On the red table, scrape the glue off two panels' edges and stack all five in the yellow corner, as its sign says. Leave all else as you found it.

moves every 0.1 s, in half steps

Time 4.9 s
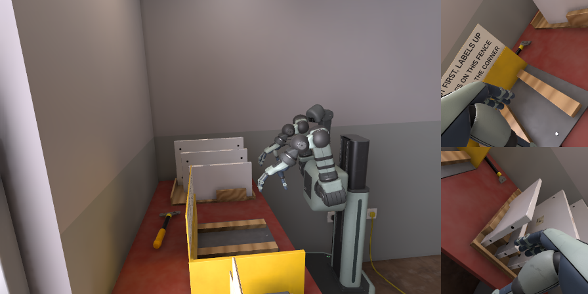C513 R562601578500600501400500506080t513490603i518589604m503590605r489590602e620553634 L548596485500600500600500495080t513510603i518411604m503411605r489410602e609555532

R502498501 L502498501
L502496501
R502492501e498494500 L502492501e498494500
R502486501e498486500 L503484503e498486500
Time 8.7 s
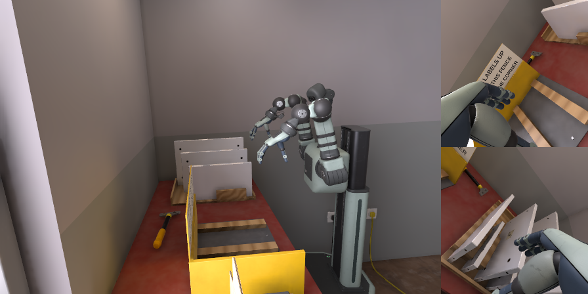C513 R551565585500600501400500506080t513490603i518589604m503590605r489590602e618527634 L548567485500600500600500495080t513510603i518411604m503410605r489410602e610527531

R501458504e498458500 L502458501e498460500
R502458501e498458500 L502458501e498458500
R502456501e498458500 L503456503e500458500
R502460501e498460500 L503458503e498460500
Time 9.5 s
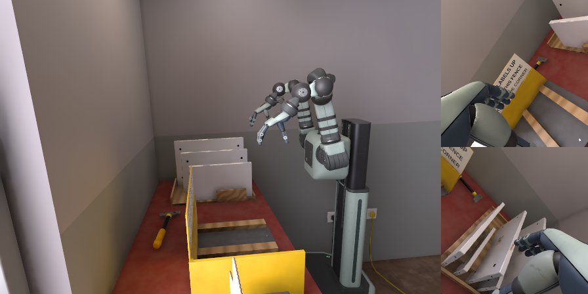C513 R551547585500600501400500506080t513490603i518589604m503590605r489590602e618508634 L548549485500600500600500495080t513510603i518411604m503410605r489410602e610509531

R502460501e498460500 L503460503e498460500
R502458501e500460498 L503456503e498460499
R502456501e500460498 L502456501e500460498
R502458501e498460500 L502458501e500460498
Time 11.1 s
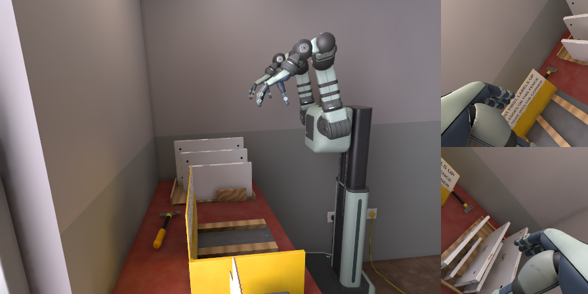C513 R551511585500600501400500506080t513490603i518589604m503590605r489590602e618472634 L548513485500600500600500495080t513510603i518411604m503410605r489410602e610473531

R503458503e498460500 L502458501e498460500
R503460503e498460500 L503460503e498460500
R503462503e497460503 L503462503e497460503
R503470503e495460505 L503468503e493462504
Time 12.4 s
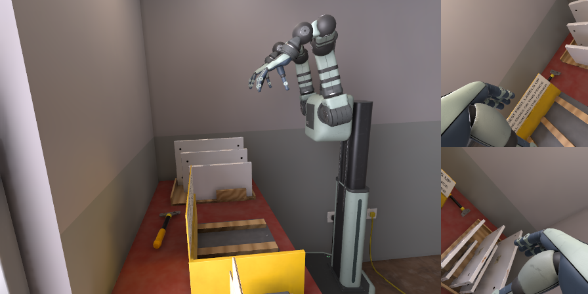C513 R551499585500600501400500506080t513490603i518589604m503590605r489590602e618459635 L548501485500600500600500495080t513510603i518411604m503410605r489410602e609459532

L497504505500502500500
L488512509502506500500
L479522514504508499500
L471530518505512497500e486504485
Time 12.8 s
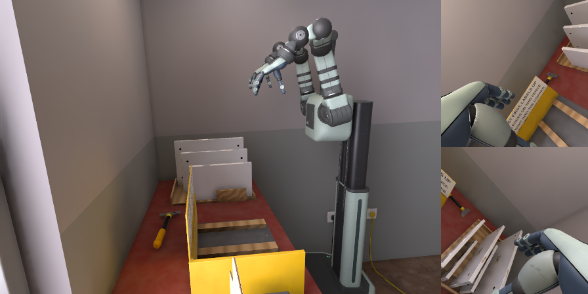C513 R551499585500600501400500506080t513490603i518589604m503590605r489590602e618459635 L544505486501600502599499490080t513510603i518411604m503410605r489410602e607460531

L463540524507514496500e484504479
L458548531510518498500e478508479
R505498503 L455556541510520498500e474512478
L453562549512522497500e471514476
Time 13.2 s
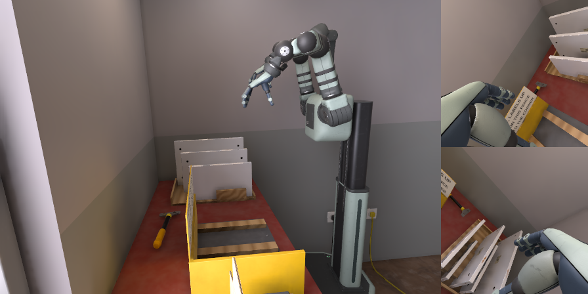C513 R551499585500600501400500506080t513490603i518589604m503590605r489590602e618459635 L534517494505600509597498476080t513510603i518411604m503410605r489410602e602462526

L449570558514524498500e468516471
L451572566516524500500e467518469
L455574575516526500500e465522468
L458572587518526499500e465526468
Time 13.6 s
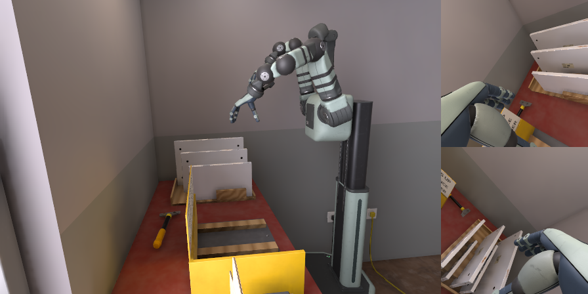C513 R551499585500600501400500506080t513490603i518589604m503590605r489590602e618459635 L523533509508598520591501458080t513510603i518411604m503410605r489410602e595466520

L465570596521526501500e464528466
L471564604522526505500e464530464
L476554609522526507500e466532465
L484546614523526509500e468536463
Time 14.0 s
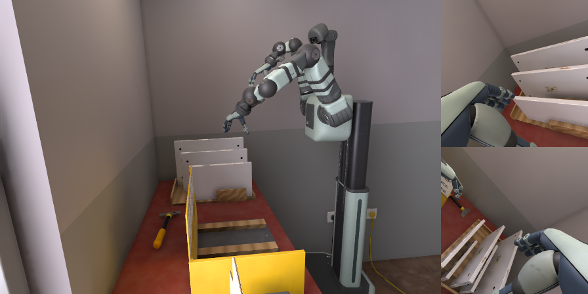C513 R551499585500600501400500506080t513490603i518589604m503590605r489590602e618459635 L516547532511593534581512442080t513510603i518411604m503410605r489410602e588472512

L490534614523524509500e470536464
L498522612523520509500e475536465
L504510606521518511500e478534464
L511502598516518513500e483532465
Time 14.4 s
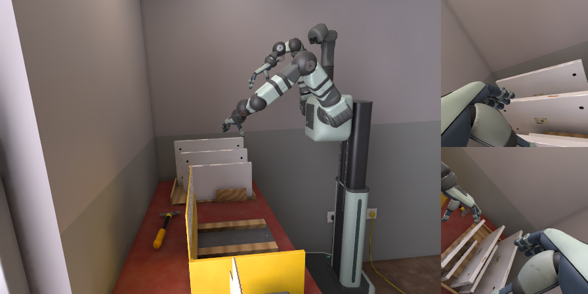C513 R551499585500600501400500506080t513490603i518589604m503590605r489590602e618459635 L515552556511587547570528434080t513510603i518411604m503410605r489410602e583479505

L518496593512518514500e488530468
L525490582505516513500e493526471
L531486573500516515500e497522472
L538484560496518516500e499520473
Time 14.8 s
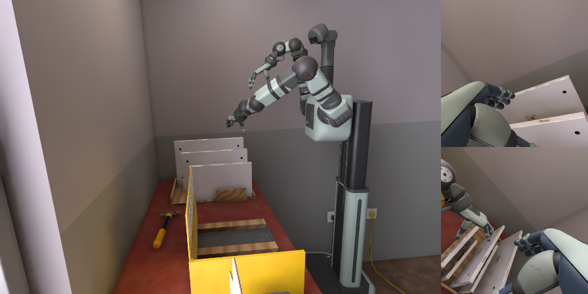C513 R551499585500600501400500506080t513490603i518589604m503590605r489590602e618459635 L519550573508587548558536427080t513510603i518411604m503410605r489410602e581484498

L542482549492518517500e502518475
L541480541490518517500e504516476
L541478533490518517500e503514479
L539478523490516517500e505512480
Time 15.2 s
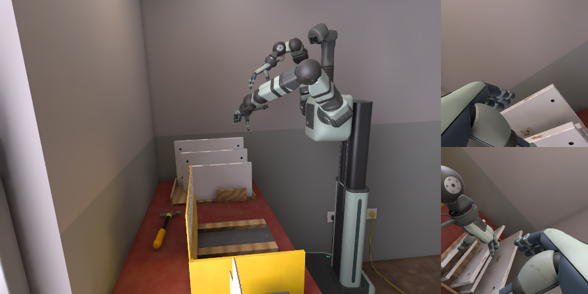C513 R551499585500600501400500506080t513490603i518589604m503590605r489590602e618459635 L528546580503591541543536417080t513510603i518411604m503410605r489410602e582488493

L535478516490514517500e506512482
L534478510489512515500e506510484
L528480505491512515500e505508486
L524482504491510515500e503508489
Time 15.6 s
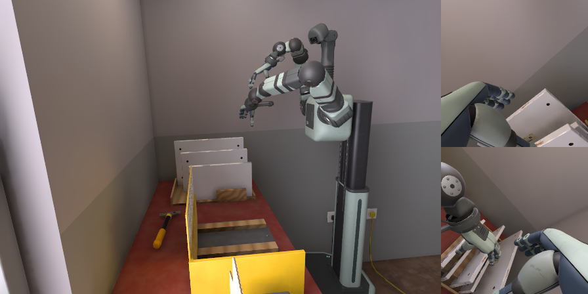C513 R551499585500600501400500506080t513490603i518589604m503590605r489590602e618459635 L533542582495594535531535411080t513510603i518411604m503410605r489410602e584490489

L519486503493508512500e502506491
L515490500494506508500e502504493
L511492501497504505500e501504496
L507496502499502502500
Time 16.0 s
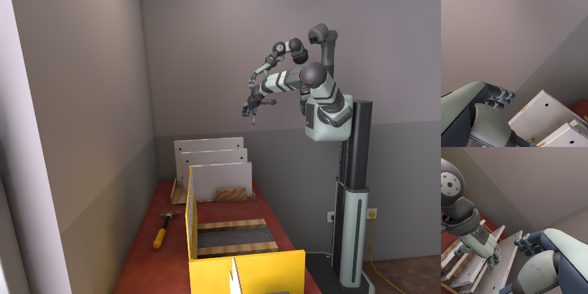C513 R551499585500600501400500506080t513490603i518589604m503590605r489590602e618459635 L536540582491594532526533409080t513510603i518411604m503410605r489410602e585491487

hold
L502498501
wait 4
L505498505
hold
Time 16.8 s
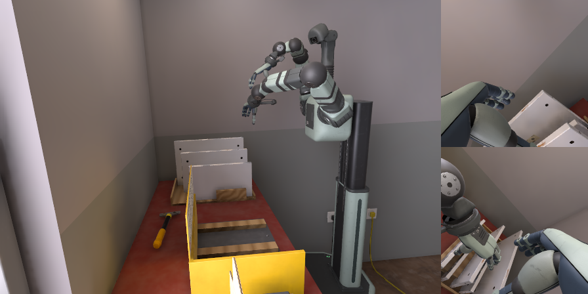C513 R551499585500600501400500506080t513490603i518589604m503590605r489590602e618459635 L536539582491594532525533409080t513510603i518411604m503410605r489410602e585491487

hold
hold
B502502503
B508506509
B516512518
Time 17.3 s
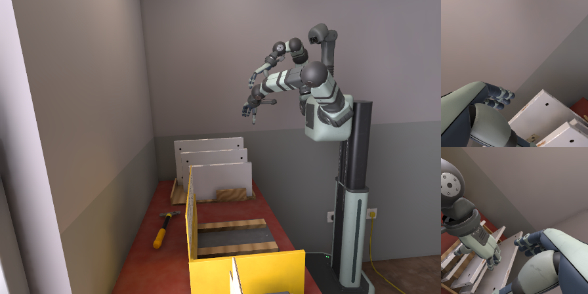C513 R551499584500600500400500505080t513490603i518589604m503590605r489590602e616459633 L536539580491595531526533409080t513510603i518411604m503410605r489410602e585491485

B524517527
B531523535
B537528542
B541532548
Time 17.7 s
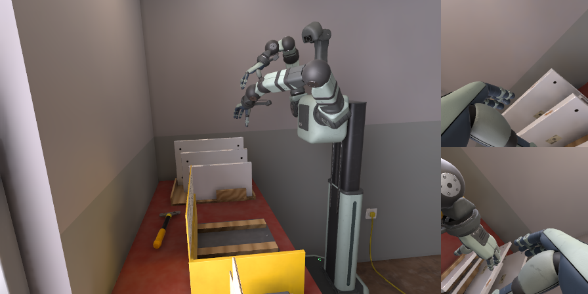C513 R537499565500600500400500495080t513490603i518589604m503590605r489590602e598459621 L523539560488595530536533412080t513510603i518411604m503410605r489410602e582491470

B545535553
B549538557
B551540560
B552542562
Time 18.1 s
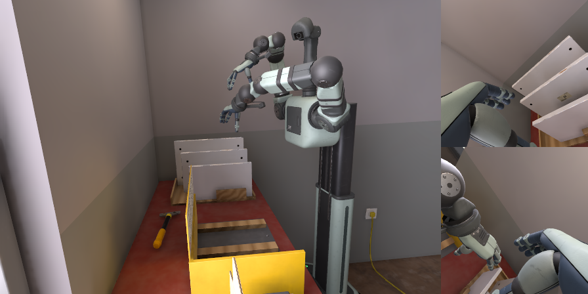C513 R521499530500600501402500478080t513490603i518589604m503590605r489590602e571459596 L507539523483595528550533420080t513510603i518411604m503410605r489410602e581491445

B553542562
B552541561
B550539559
B547537555
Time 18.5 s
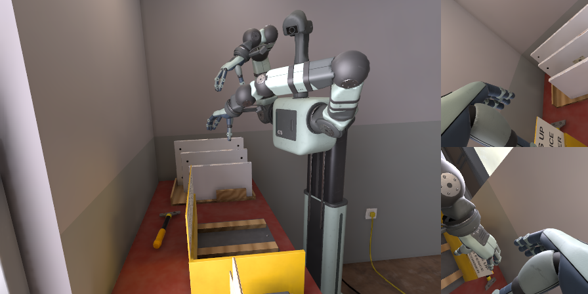C513 R509499489500600501408500460080t513490603i518589604m503590605r489590602e547459564 L498540479478594525564533431080t513510603i518411604m503410605r489410602e585491417

B544534551
B539530545
B534526539
B527521532
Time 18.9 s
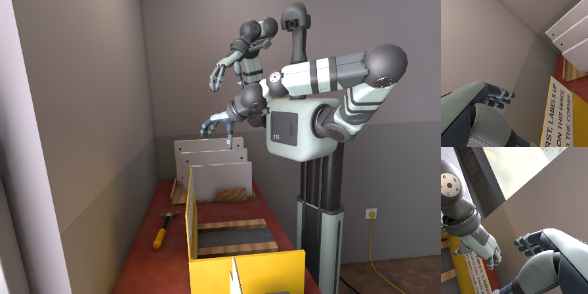C513 R507499457499600501415500448080t513490603i518589604m503590605r489590602e533459537 L496540445475594521573533440080t513510603i518411604m503410605r489410602e591490397

B521516525
B514510516
B506504507
hold
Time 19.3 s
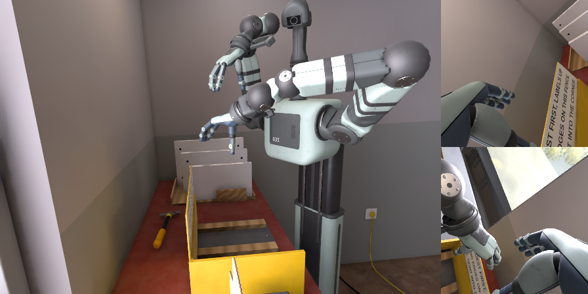C513 R507499445499600501418500443080t513490603i518589604m503590605r489590602e529459526 L497540433474594520576533444080t513510603i518411604m503410605r489410602e595490389

hold
hold
hold
hold
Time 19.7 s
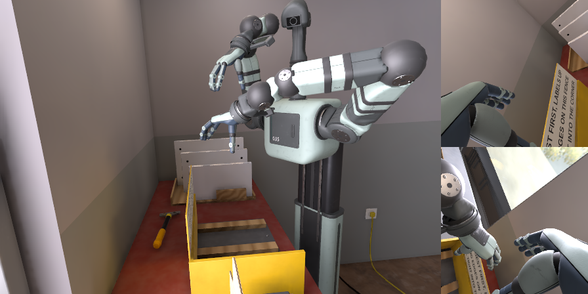C513 R507499447499600500418500443080t513490603i518589604m503590605r489590602e529459526 L497539435474594519576533444080t513510603i518411604m503410605r489410602e595491390

hold
hold
hold
R484520525500504498500t500501500i500499500m500499500r500499500
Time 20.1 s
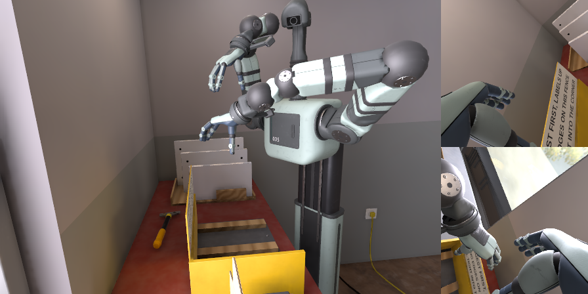C513 R507499446499600501418500443080t513490603i518589604m503590605r489590602e529459526 L497539434474594520576533444080t513510603i518411604m503410605r489410602e595491389

R463544540500510498500t500504501i500496501m500495500r500496500
R445560551500512498500t500507501i500493501m500492500r500492500
R440568557500514498500t500510501i500491501m500490500r500490500
R441570559501516496500t500511500i500490500m500490500r500489500
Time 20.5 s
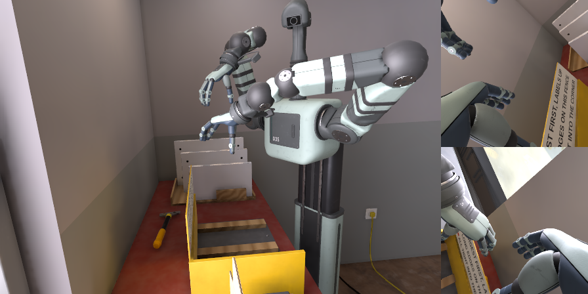C513 R497512456501600500413501450072t513497605i518581606m503582605r490582602e517461534 L497539434474594520576533444080t513510603i518411604m503410605r489410602e594491389

R443568558501514496500t500511500i500489500m500489500r500489500
R445570559500514498500t500505500i500498500m500497500r500495500
R445568559500514498500t500511500i500495500m500496500r500495500
R443568558501516498500t500502500i500499500m500499500r500499500
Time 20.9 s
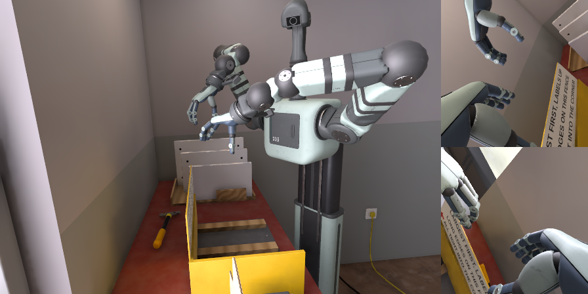C513 R484527468504600500408504460054t513507605i518574606m503574605r490573602e505466543 L497539434474594520576533444080t513510603i518411604m503410605r489410602e595491389

R440570557500516498500t500503500i500496500m500495500r500496500 L500500502
R440572557499514496500t500506500i500497500m500498500e446540532
R441570559501514496500t501519497i500490499m500495499r500498500e446544532
R441570560501516498500t500499500i500499500m500498500
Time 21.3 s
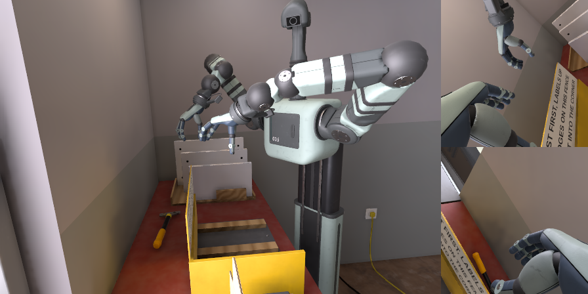C513 R471543480507600500405507471039t513516604i518568605m503570605r490569602e494474550 L497540434474594520576533444080t513510603i518411604m503410605r489410602e595491389

R445568558500514498500i500501500
R444568556500514498500
R442570556500514498500
R443574552500514498500
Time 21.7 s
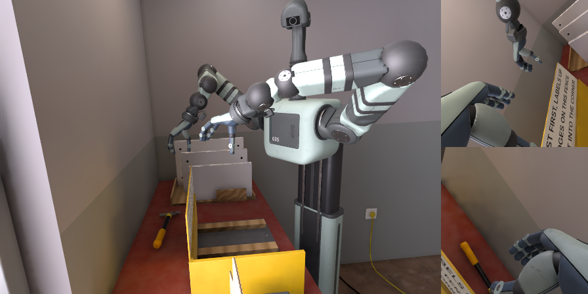C513 R459559493509600499402509481045t513511605i518568605m503568605r490569602e486484558 L497539434474594520576533444080t513510603i518411604m503410605r489410602e595491389

R446578547500514498500
R449584542500512498500
R451588535500510498500e466560511
R455592526501510498500e465558501
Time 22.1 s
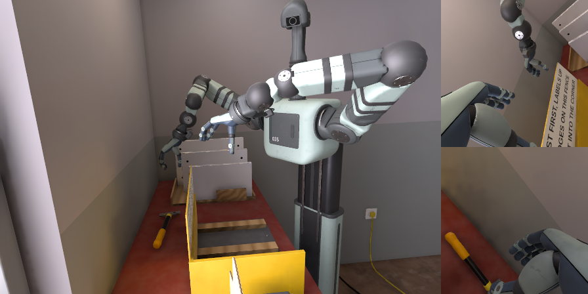C513 R447577502511599498401511490045t513510605i518568605m503568605r490569602e479496562 L497539434474594520576533444080t513510603i518411604m503410605r489410602e595491389

R459594519500510498500
R462596514500508500500
R465598509500506500500
R469600506500506500500
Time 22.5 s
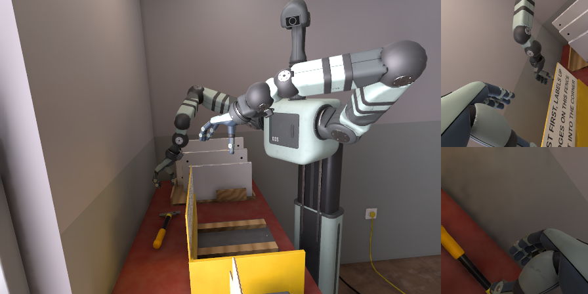C513 R438599505513599498401513496045t513510605i518568605m503568605r490569602e473507558 L497539434474595520576533444080t513510603i518411604m503410605r489410602e595491389

R470598504498506500500
R479594499498504500500
R491586496
R500574494
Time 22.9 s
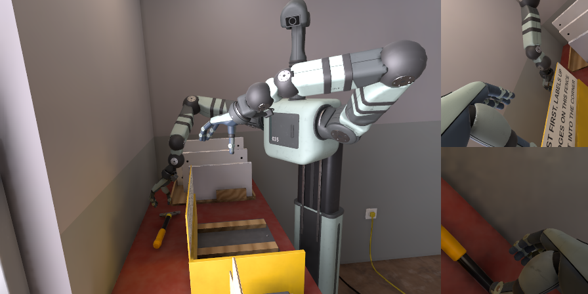C513 R433620505513599497401513499045t513510605i518568605m503568605r490569602e468518551 L497540434474595520576533444080t513510603i518411604m503410605r489410602e595491389

R503558495e490544476
R503534497
hold
hold
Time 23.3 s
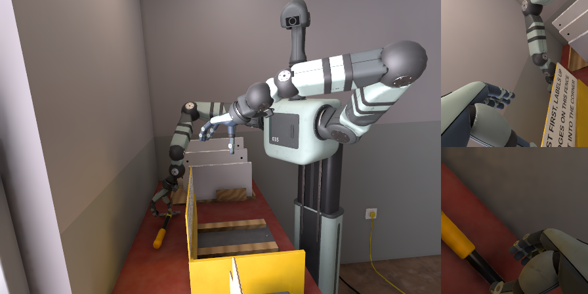C513 R433629505513599497401513499045t513510605i518568605m503568605r490569602e467524548 L497539434474594520576533444080t513510603i518411604m503410605r489410602e595491389

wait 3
R504496499
hold
hold
R502498501
hold
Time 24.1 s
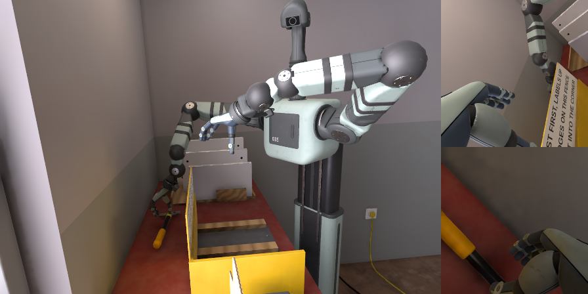C513 R434628504513599497401513499045t513510605i518568605m503568605r490569602e467523548 L497539434474594520576533444080t513510603i518411604m503410605r489410602e595491389

R502502501
R504520509
R508540515
R507548513500502498500
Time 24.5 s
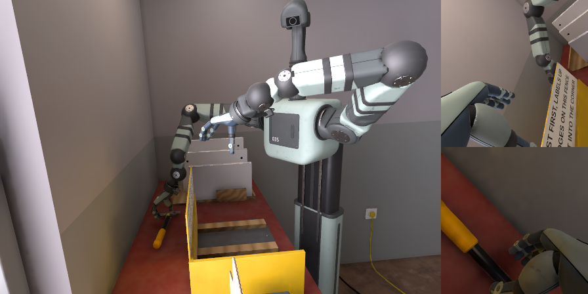C513 R434634506513599497401513500045t513510605i518568605m503568605r490569602e467526548 L497539434474594520576533444080t513510603i518411604m503410605r489410602e595491389

R504546507
R503542503500500500500
R502536501
R502520500
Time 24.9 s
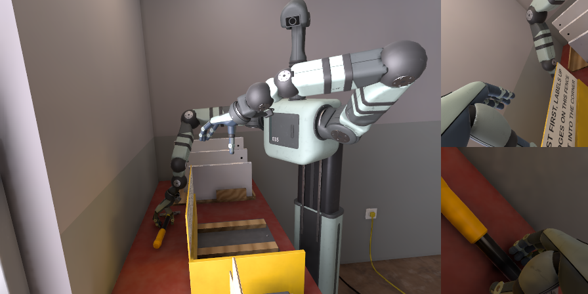C513 R434643507513599497401513500045t513510605i518568605m503568605r490569602e466532544 L497540434474594520576533444080t513510603i518411604m503410605r489410602e595491389

R502506501
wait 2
Rt500502500i500498500m500499501r500498500
Rt500505500i500495500m500495500r500495500
Rt500509500i500492500m500492500r500492500
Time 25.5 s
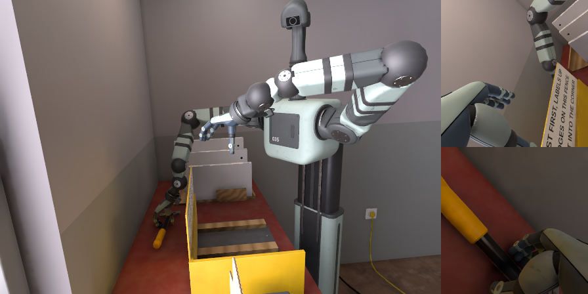C513 R434643507513599497401513500042t513512605i518567605m503567605r490567602e466533544 L497539434474594520576533444080t513510603i518411604m503410605r489410602e595491389

Rt500510500i500492500m500490500r500490500
Rt500509499m500498500r500494500
Rt502521494i500488497m500495498r500496500
Rt503531487i499481494m500491497r500498500
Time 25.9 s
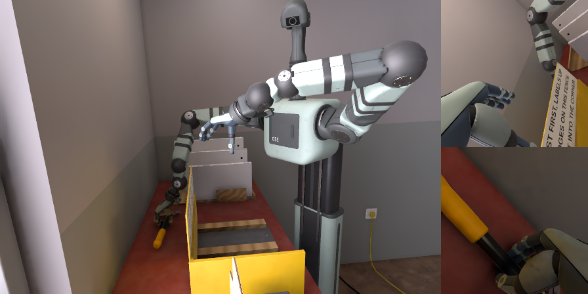C513 R435643507513599497401513500020t513525603i518557605m503559604r490558602e466533544 L497540434474594520576533444080t513510603i518411604m503410605r489410602e595491389

Rt503528487i499482494m500490497r500495500
Rt502517493i500486496m500494499r500494500
Rt501512496i500489497m500495499r500495499
R502498500t501508497i500492498m500497499
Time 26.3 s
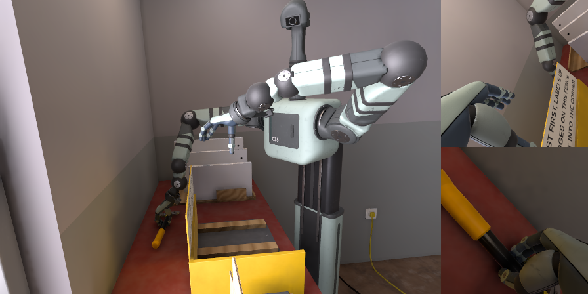C513 R435643507514599497401514500014t514529603i518555605m503556604r489556603e466533544 L497539434474595520576533444080t513510603i518411604m503410605r489410602e595491389

Rt500505499i500495499m500499500
Rt499502500i500497500m500501501r500498499
R502500500t499500500i500499500r500499500
Rt500504498i500497499
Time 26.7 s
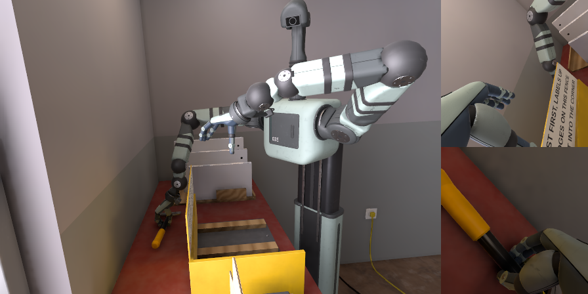C513 R435643507513599497401513500017t513526604i517555605m503556604r489555602e466533544 L497539434474594520576533444080t513510603i518411604m503410605r489410602e595491389

Rt501516494i500492497m501498499r500498499
Rt503527488i500485495m501494498r501496499
Rt503528486i500483493m501493497r501495498
Rt503528486i499481493m500492497
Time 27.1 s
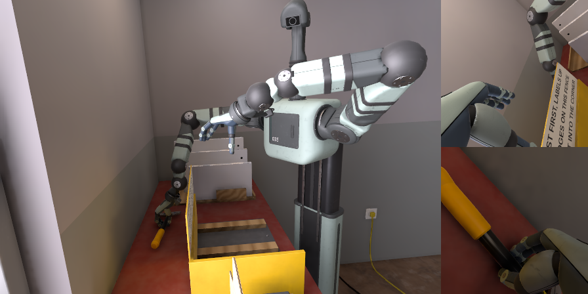C513 R435644507513599497401513500013t514529603i518554604m504555604r490555602e466533544 L497539434474594520576533444080t513510603i518411604m503410605r489410602e595491389

Rm500492497
Rr500496499
Rt502528486
hold
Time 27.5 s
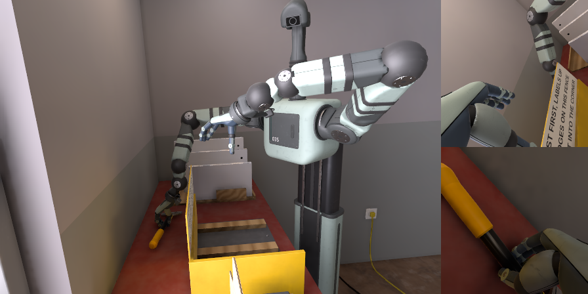C513 R435643507513599497401513500012t514529603i516554604m503554604r490554602e466533544 L497540434474594520576533444080t513510603i518411604m503410605r489410602e595491389

R501496504
R501484504
R500466502
R502442500
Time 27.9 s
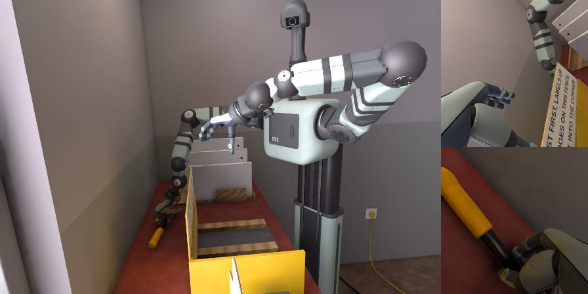C513 R435640507514599497401514500012t514529603i515555605m503554604r490553602e466531545 L497540434474595520576533444080t513510603i518411604m503410605r489410602e595491389

R502424500t501527486i502479492
R502408500e508450533
R504398499
R509394496t503528486i496479492m500490497
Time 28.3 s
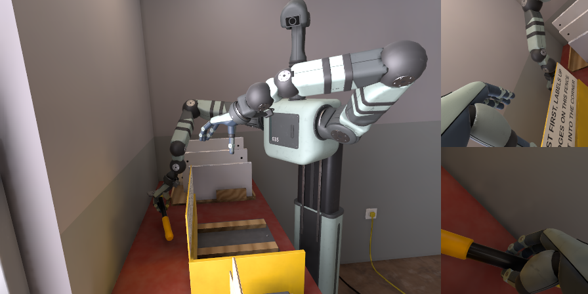C513 R435622507513599497401513500006t509533601i522552605m504550603r490553602e468519553 L497539434474594520576533444080t513510603i518411604m503410605r489410602e595491389

R516396492t507526487i494481492m500494499r500496499 L502496501
R527398483t507521489i494482492m500495499 L502494500
R533402477502500500500t506517492i497483493m500495499r500496499 L504494499
R538402472i502483493 L504494499
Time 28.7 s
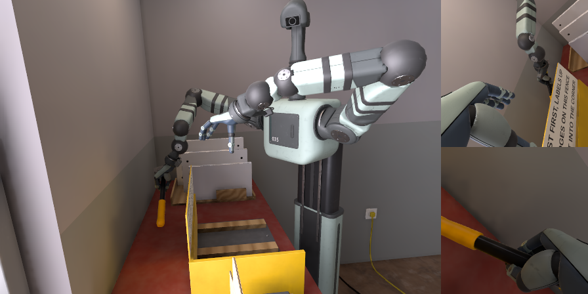C513 R439600503513599497401513500000t511541599i516547603m503546602r490549601e472506555 L497539434474595520576533444080t513510603i518411604m503410605r489410602e595490390

R538404470500502500500i501483492m500495498e518452489 L504492499
R526402473494504500500t504517491m500495498r500499500e520456499 L504490501
R511402477490506501500i500482492e522460507 L502488501
R489402482484510500500m501495498r500499500 L503484503498500499500
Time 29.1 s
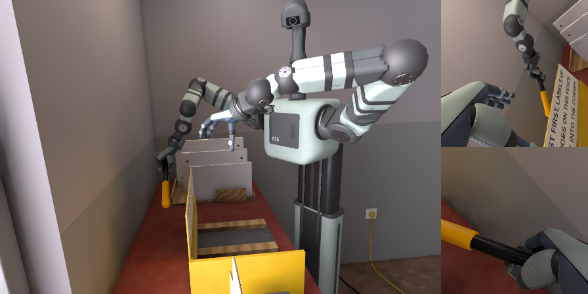C513 R444579497513599493401513502000t511542599i517546603m503544602r490547600e477496556 L497537434474594520576533444080t513510603i518411604m503410605r489410602e595490390

R471402485477516500500 L503482503
R460404490473518501500t505518490m501495498r500499500 L500480502
R454408491473518501500 L500482502
R454410489473518501500i497483491r500499500 L502482501
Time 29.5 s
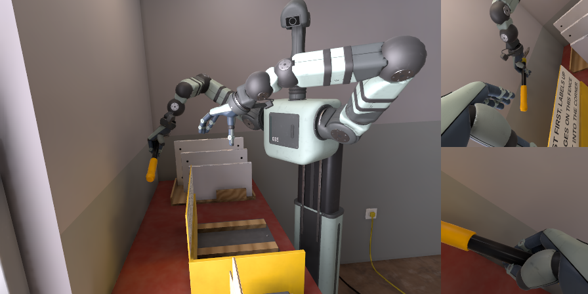C513 R436559494511596474402514512000t512541600i519545604m504544603r490546600e481492561 L497533434474595519576532444080t513510603i518411604m503410605r489410602e595488391

R456412489472518503500t505518490i497482491 L504482499500500498500
R465426490476516504500r500499500 L504484499
R474444494482512503500 L504486501
R486468495490506501500r500499500 L504492501498498500500
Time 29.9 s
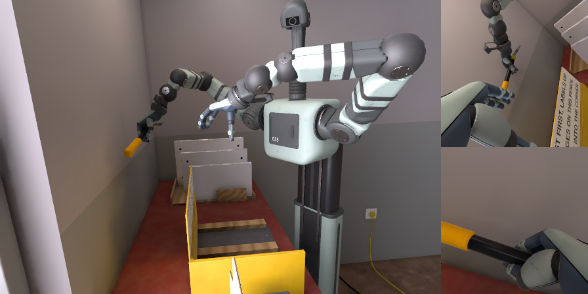C513 R427543491505590457404516521000t512541600i519545604m504544603r490545600e483490563 L497530434475595519577531444080t513510603i518411604m503410605r489410602e596487392

hold
Rt506518490i498481490r500499500 L502500500500500500500
R504496501m500495498
Rr500499500 L504498501
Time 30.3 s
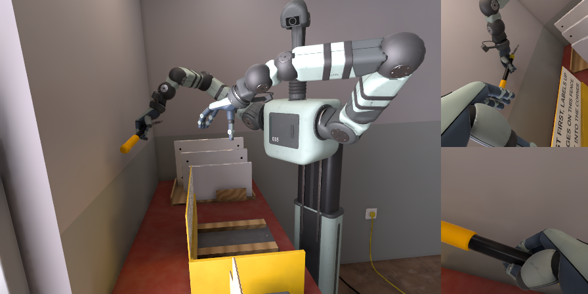C513 R426542491505589455404516522000t512541600i517545604m504543603r490544600e483490562 L497530434475595518577531444080t513510603i518411604m503410605r489410602e596486392

hold
Rr500499500 L504498501 B494499493
R502498501 B483498482
Rr500499500 B471497469
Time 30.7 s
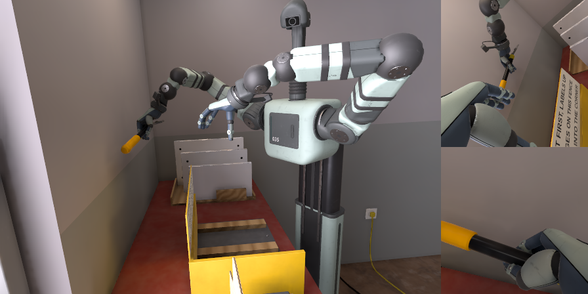C513 R427543495504590456404517524000t512541600i517545604m503543603r490543600e487490567 L497530437476595519576531442080t513510603i518411604m503410605r489410602e596486394

B461496458
Rr500499500 B451495448
Ri499480489r500499500 B444495440
B439495434
